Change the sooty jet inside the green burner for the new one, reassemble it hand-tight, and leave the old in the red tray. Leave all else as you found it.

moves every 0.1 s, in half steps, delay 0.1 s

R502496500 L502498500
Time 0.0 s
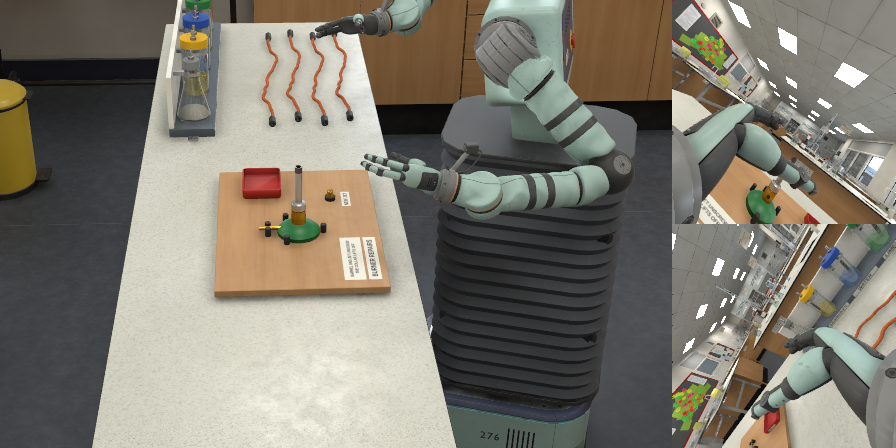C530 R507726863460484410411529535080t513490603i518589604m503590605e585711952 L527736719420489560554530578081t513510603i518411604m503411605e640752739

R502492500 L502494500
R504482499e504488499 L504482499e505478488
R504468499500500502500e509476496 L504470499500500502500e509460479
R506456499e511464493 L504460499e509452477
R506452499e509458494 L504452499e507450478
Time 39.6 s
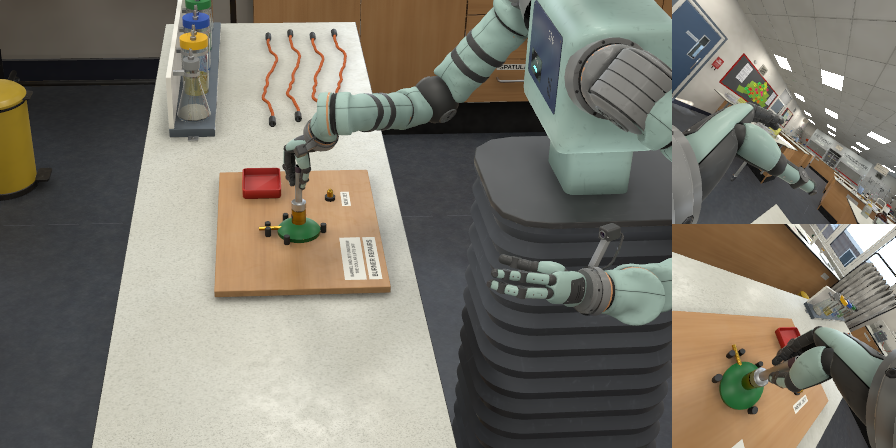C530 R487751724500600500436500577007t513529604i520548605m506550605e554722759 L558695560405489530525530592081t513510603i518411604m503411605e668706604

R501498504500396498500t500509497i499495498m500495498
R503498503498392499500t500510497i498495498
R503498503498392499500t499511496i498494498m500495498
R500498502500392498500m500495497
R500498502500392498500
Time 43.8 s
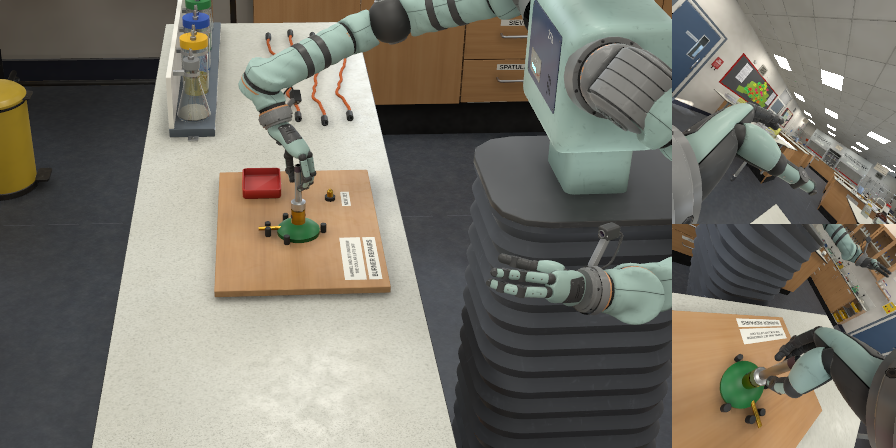C530 R487751725500600501541501409022t513522604i520557605m506557605e535688779 L558695561405489530526530592081t513510603i518411604m503411605e668706604

R502498501499608502500
R502498501498606500500
R502498501498602500500
R504496499499596502500
R507496494498592500500e533530519
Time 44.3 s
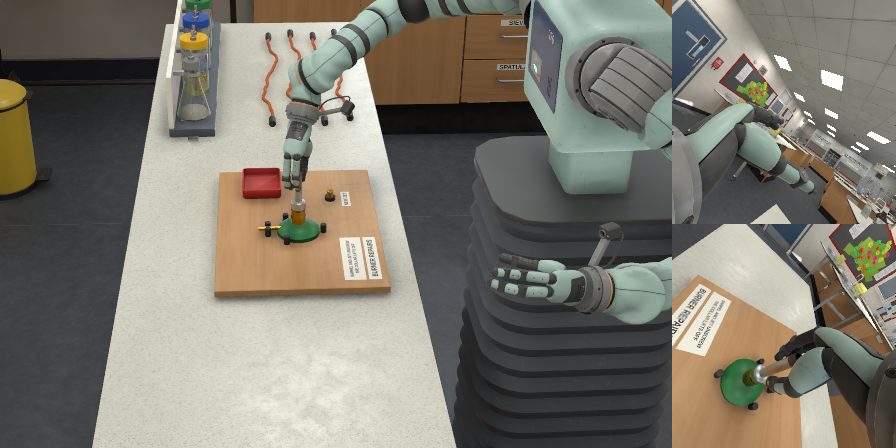C530 R487752725500600502446502416022t513522604i520557605m506557605e545683795 L558695561405489530525530592081t513510603i518411604m503411605e668706604

R503496495498598500500e541574500
R498498500500606502500
R498496500501608504500
R498496500501608504500
R498496500500610502500
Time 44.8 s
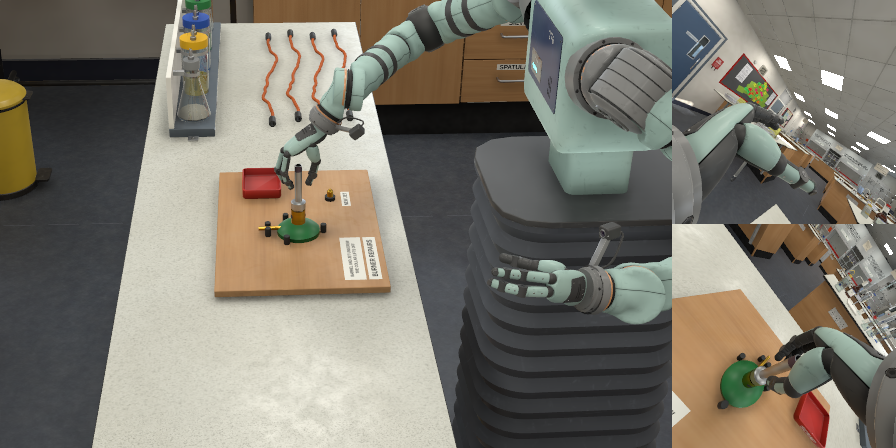C530 R488751725501600499400501498022t513522604i520557605m506557605e551703788 L558695561405489530525530592081t513510603i518411604m503411605e668706604

R498498500502610500500
R500500498504608499500t500498500i500501500
R501498498504596499500t500503500i500497500m500495500
R502498500504578499500
R502500501504550499500i500496500m500495500
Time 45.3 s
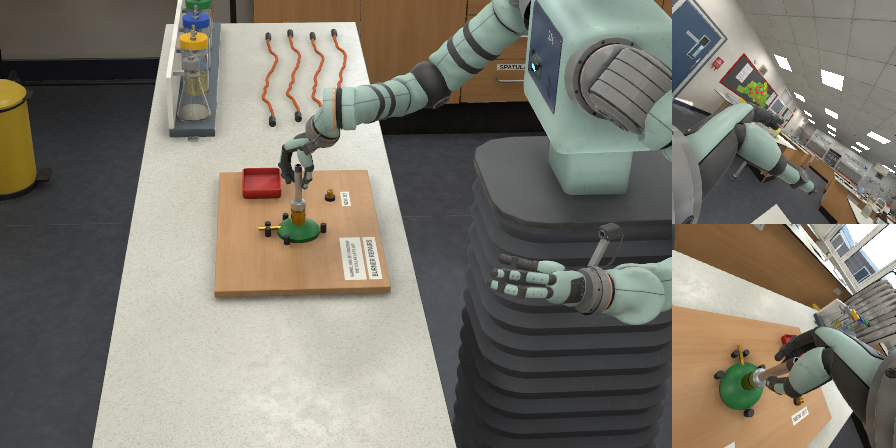C530 R487751724500600499434501576020t513523604i520556605m506555605e552718765 L558695561405489530525530592081t513510603i518411604m503411605e668706604

R502500501502520500500t500503500i500496500m500495500
R502500501i500496500m500495500
Rt500502501i500496500m500495500
Rt499502501i500496501m500501500
Rt499503500i500496500
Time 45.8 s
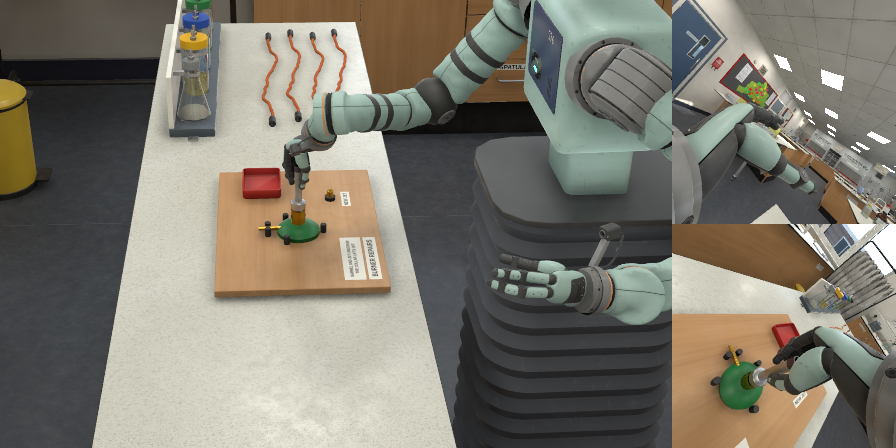C530 R487751725500600500447500585010t513526605i520550605m506549606e553722755 L558695561405489530525530592081t513510603i518411604m503411605e668706604

R500498500500482500500t500505500i500495500e502496518
R500498500500456500500t500501500m500499500
R500498502500430500500t501505499i499497499m500495499
R501498506500406500500t501510497i498495498m499492497
R501498506500394498500t501513495i498495497m499492496
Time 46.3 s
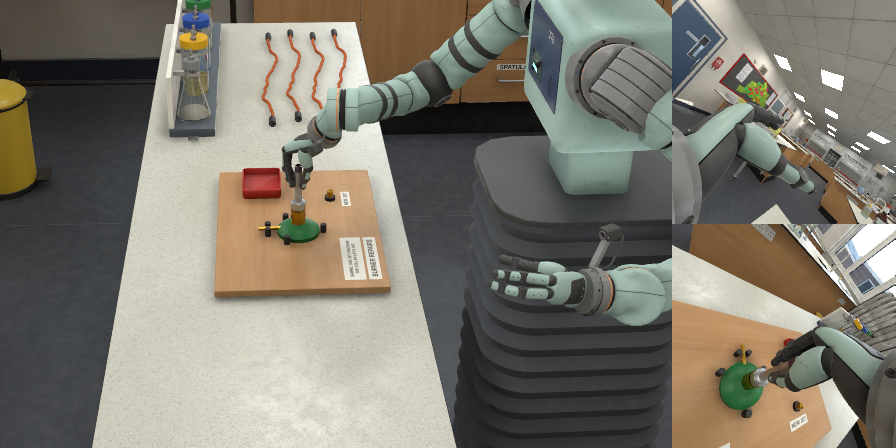C530 R487751724500600501412499548006t514529605i520547605m505549605e552714774 L558695561405489530525530592081t513510603i518411604m503411605e668706604

R503498503500392498500
R501496504498392499500t499513495i499493497m500493497
R500496502498392499500t498512496e497422571
R500498502498392499500
R501498504498394499500
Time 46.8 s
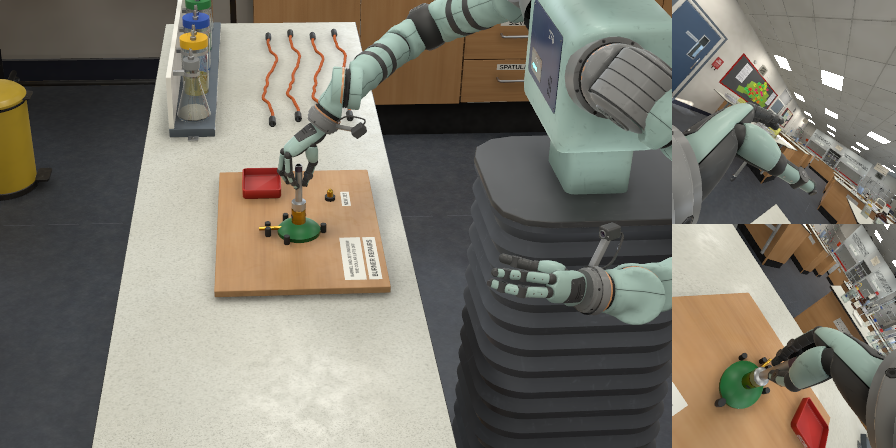C530 R488752725500600501414501449005t515530604i521547605m505549605e550694795 L558695561405489530525530592081t513510603i518411604m503411605e668706604

R499498504498398499500
R497498505500402498500
R497496503500402500500t497512496i498494499
R496496501498396500500
R496496501498392499500
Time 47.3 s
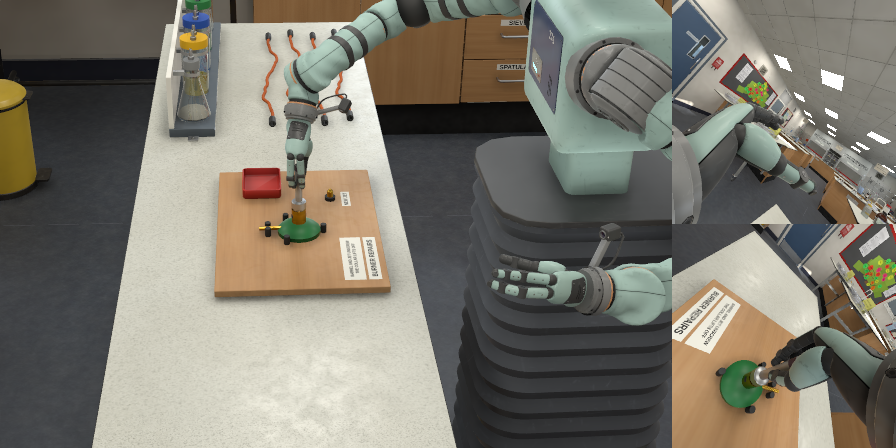C530 R488751725499600501493501400005t514530604i521547606m505549605e542688790 L558695561405489530525530592081t513510603i518411604m503411605e668706604

R496498501498392499500
R496498499500392498500
R498498499502392500500
R498498499502390500500
R498496499502390500500
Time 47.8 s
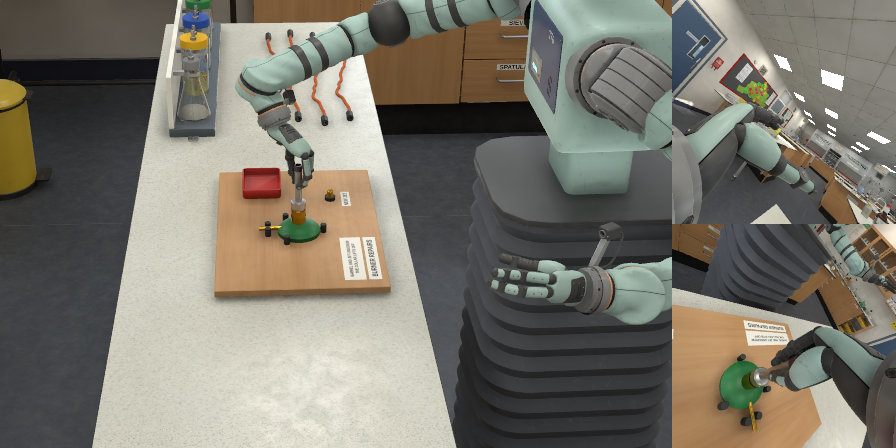C530 R487751725500600499583500443005t514530604i521547606m505549606e529688765 L558695561405489530525530592081t513510603i518411604m503411605e668706604

R500496498500392500500
R500496500500392500500
R500496500502398501500e489488449
R500496500502414501500
R500496500502438500500t498507498i499496499m500495498
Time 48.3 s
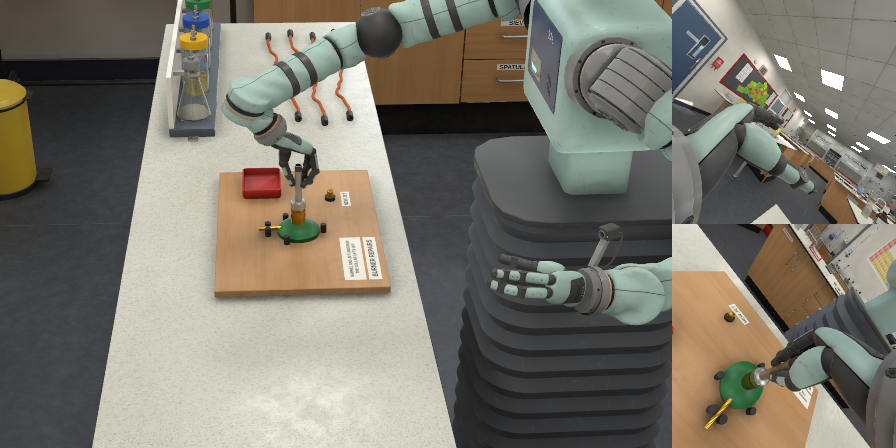C530 R487751725500600499594500534005t513530604i520546606m505549606e525685749 L558695561405489530525530592081t513510603i518411604m503411605e668706604

R502496500500468500500t500501500i500499500m500499500
Rt500499500i500501500m500501500
Rt500499500i500502500m500502500
R500498500t500498500i500502500m500502500
Rt500498500i500503500m500503500
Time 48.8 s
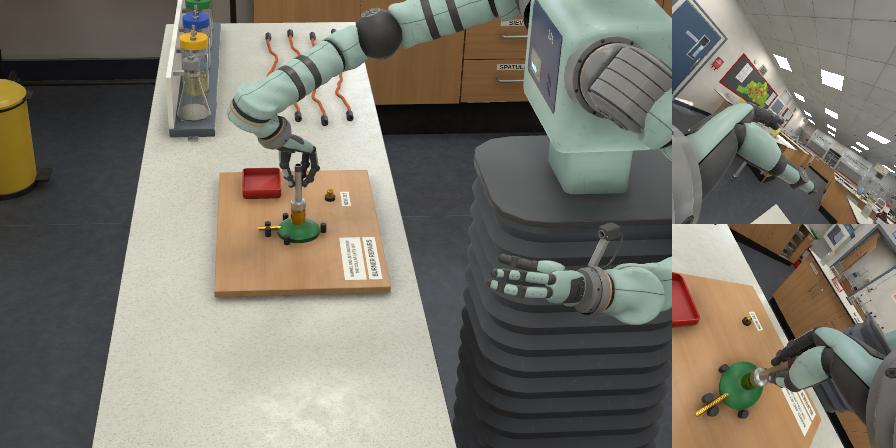C530 R487751725500600499588500547009t514528605i521548606m505551606e525686749 L558695561405489530525530592081t513510603i518411604m503411605e668706604

Rt500496499i500507499m500504499
Rt499498500i500507499
Ri499504499m500501500
Ri499501500
hold
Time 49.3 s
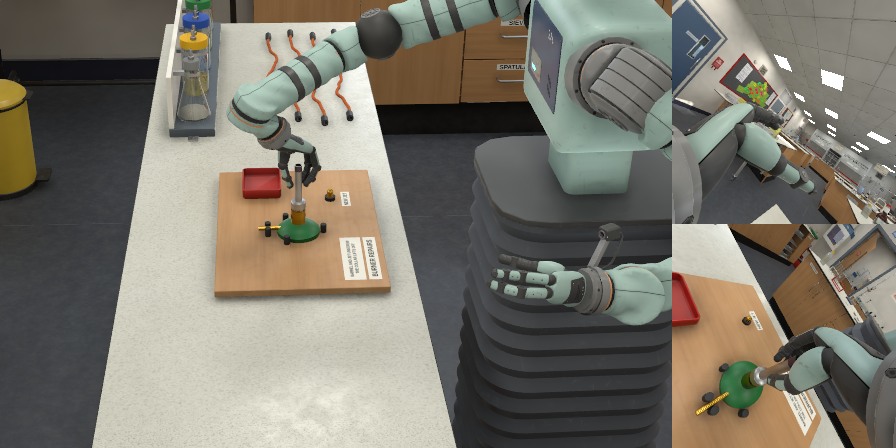C530 R487751724500600499588500547017t513525605i520555605m505554606e525686748 L558695561405489530525530592081t513510603i518411604m503411605e668706604

Ri500499500
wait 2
R502498501500528500500t500496500i500503500m500503500
R503498503500558500500
R501496504500582500500
R501496504500600500500
R501498504500606500500
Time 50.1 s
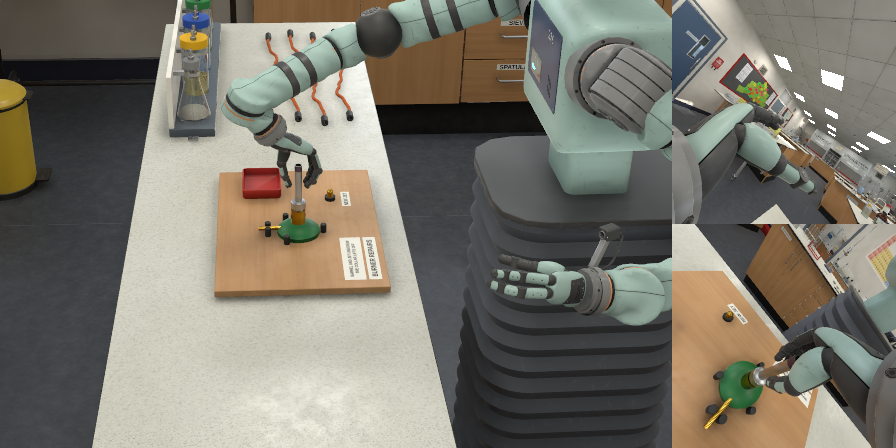C530 R487751724500600500600500499023t513521605i520557605m505557606e525686754 L558695560405489530526530592081t513510603i518411604m503411605e668706604

R501498504498606500500
R503496503498608500500e531506601
R503496503498608500500
R503496503498606500500
R502496501498608500500
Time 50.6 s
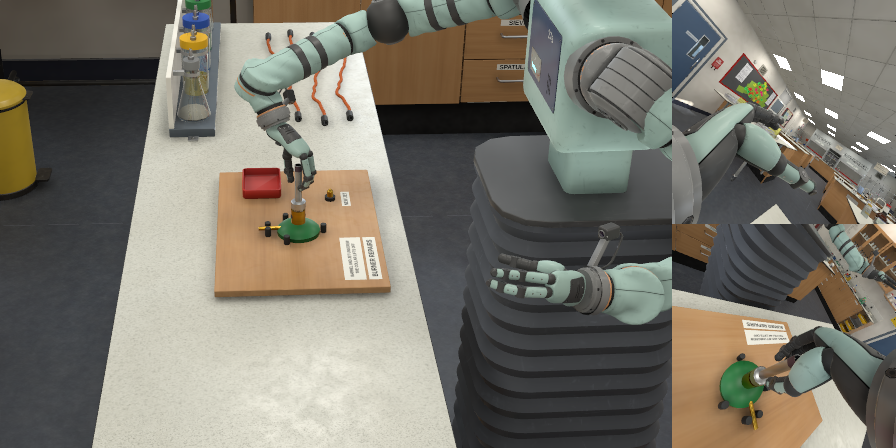C530 R487751725500600501559501419023t513521605i520557605m505557606e532687774 L558695561405489530526530592081t513510603i518411604m503411605e668705604

R502498501499608502500
R502498501500606502500e542476570
R504498501500600500500
R506496499498592500500
R505496495498590500500e533528519
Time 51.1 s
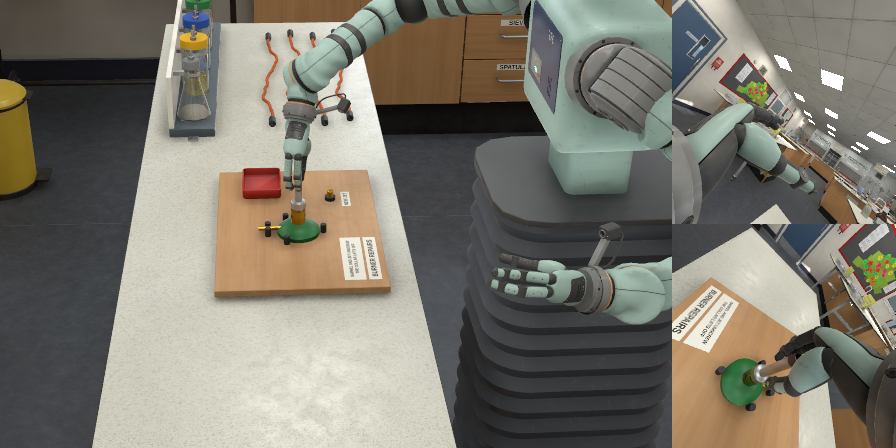C530 R487752726501600502455502411024t513521605i520557605m505557606e544682795 L558695561405489530525530592081t513510603i518411604m503411605e668706604

R503498495499596502500e544576502
R500498500500604502500
R498496500500608502500
R498496500501610504500
R498498500501610504500
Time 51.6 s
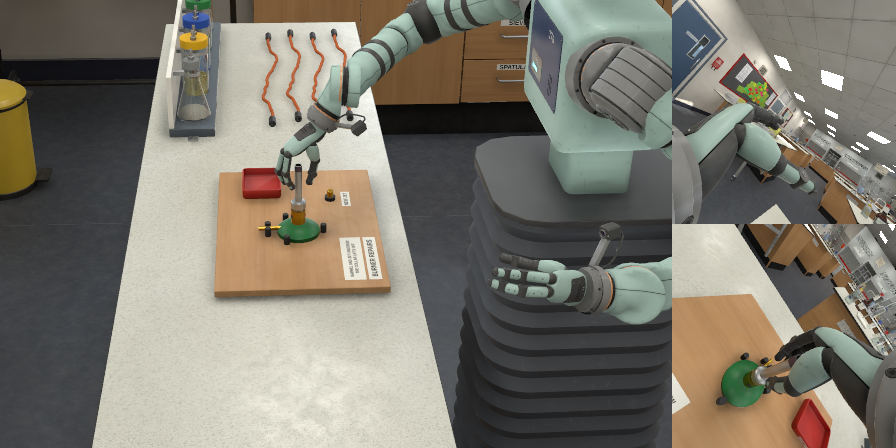C530 R488751725501600500401501486024t513521605i520557605m505557606e550701789 L558695561405489530525530592081t513510603i518411604m503411605e668706604

R498498500502610501500
R500498500504608499500
R502498500504598499500t500507500i500495500m500494500
R500498498502580500500e520560380
R502500500502552500500t500507500i500495500m500494500
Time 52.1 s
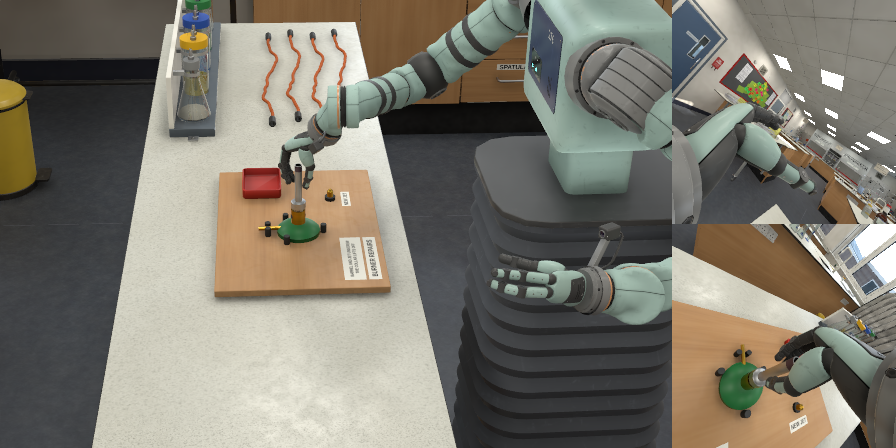C530 R487751724500600499433501575018t513524605i520555605m505555606e552720760 L558695561405489530525530592081t513510603i518411604m503411605e668706604

R504502501504524499500t500506500i500495500m500494500
Rt500506500i500495500m500494500
Rt500501499i500495500m500499499
Rt500500499i500495500
Rt500506498i500499499m500496498
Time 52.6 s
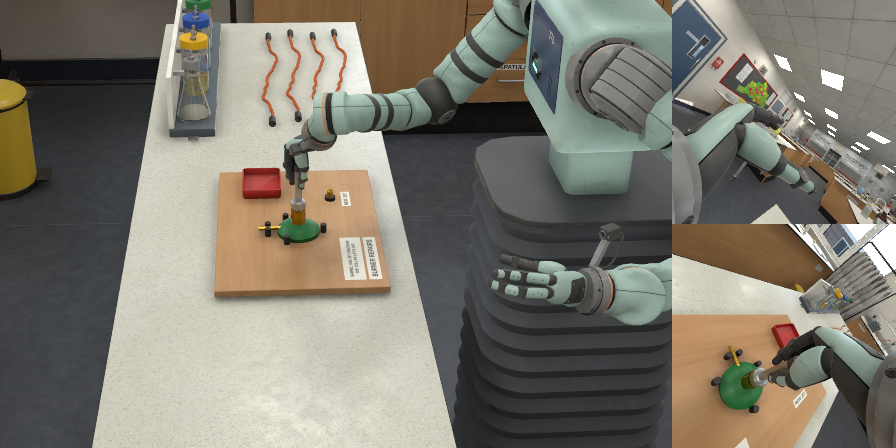C530 R487751724500600500447500585008t513528605i520549606m505550606e553722755 L558695561405489530525530592081t513510603i518411604m503411605e668706604

R500498502500486500500t500512497i499498499m500493498
R500498502500458500500t500514496i499497498m500492498
R501498504500430498500i499496498
R501498504500408498500t500513496i499495498
R501498504498396499500t499514495i499494498m499492496
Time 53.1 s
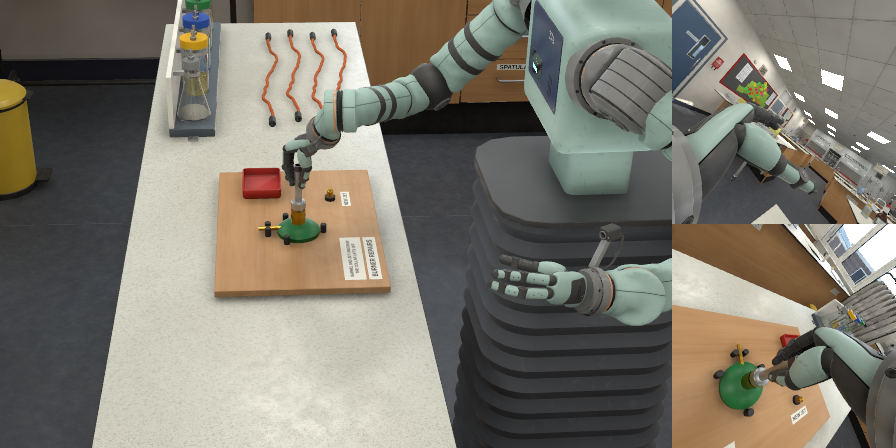C530 R488751724500600501419500558006t514530605i520549605m506549606e551713774 L558695561405489530526530592081t513510603i518411604m503411605e668706604

R501498504498392499500t499516495m499492496
R501498504500390498500t498515495i498493498
R500498502500392498500
R500500502498392499500t496514495
R500500502498394499500
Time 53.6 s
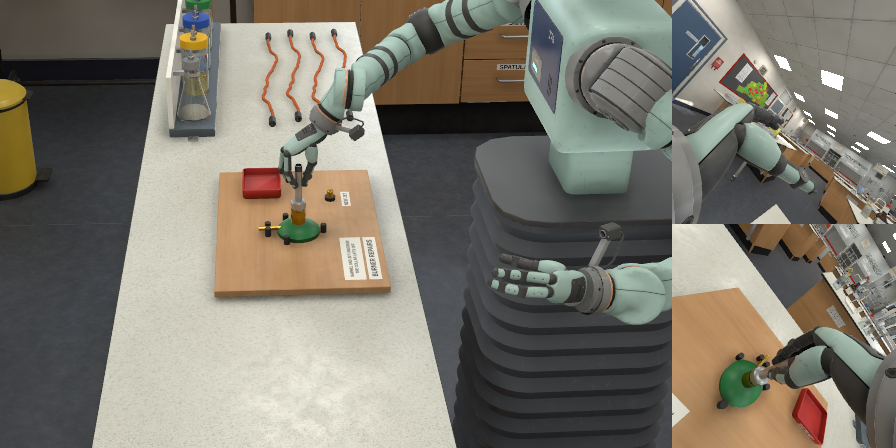C530 R488751725501600502408502460004t516532605i520549605m504548606e550694795 L558695561405489530525530592081t513510603i518411604m503411605e668706604

R499500502498398499500
R497500503498402500500
R497498503498402500500
R496498501498396499500
R496498501498392499500t495513495
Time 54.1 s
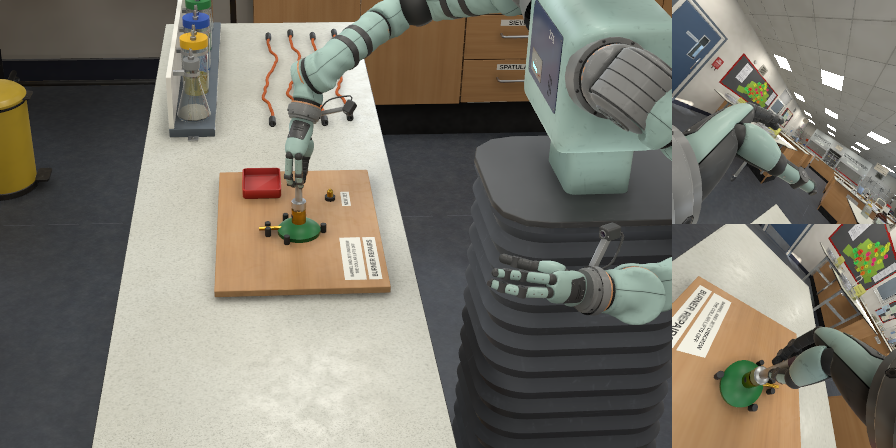C530 R488751725500600501471501404004t515532605i520549605m504549606e544686793 L558695561405489530525530592081t513510603i518411604m503411605e668706604

R498498499498390500500
R498498499500390500500
R498498499502390500500
R500498498502392500500
R500498498500392500500
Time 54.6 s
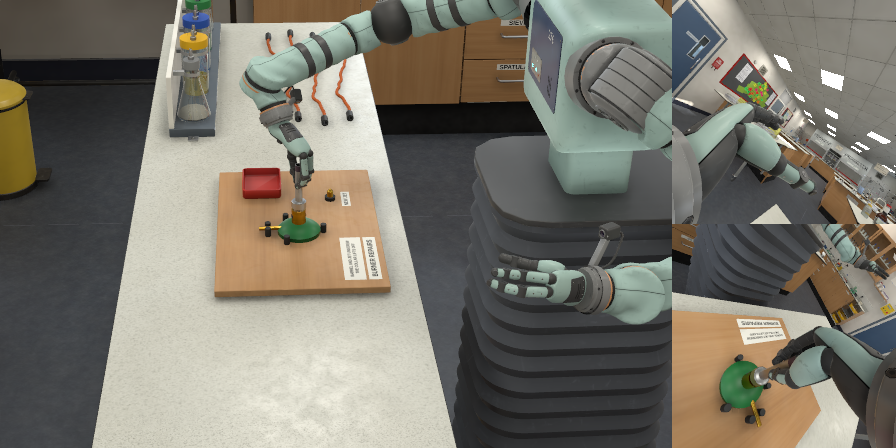C530 R487751725499600500575500434005t515532605i520549605m504549606e529688766 L558695561405489530525530592081t513510603i518411604m503411605e668706604

R500498498500390500500
R500498498502390500500t494513495
R500498498502396500500e490488443
R502498500500412500500
R502498500500436500500t497509497i499495498m500494498
